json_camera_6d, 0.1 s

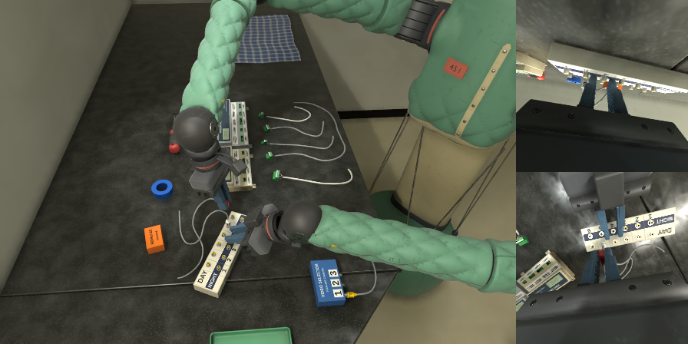R -79 70 829, 21 74 64, -34 67 -66, 11. L -61 152 860, -75 24 62, -34 67 -66, 19. Camera 765, 1 -70 -71
{"right": {"position": [-0.079, 0.070, 0.829], "rotation": [0.919, 0.078, -0.388, -0.336, 0.673, -0.659], "gripper": 0.011}, "left": {"position": [-0.061, 0.152, 0.860], "rotation": [0.572, 0.706, 0.418, -0.341, 0.668, -0.661], "gripper": 0.019}}

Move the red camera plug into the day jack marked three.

{"right": {"position": [-0.091, 0.095, 0.806], "rotation": [0.918, 0.080, -0.387, -0.337, 0.672, -0.660], "gripper": 0.000}, "left": {"position": [-0.062, 0.165, 0.874], "rotation": [0.597, 0.696, 0.399, -0.341, 0.670, -0.659], "gripper": 0.019}}
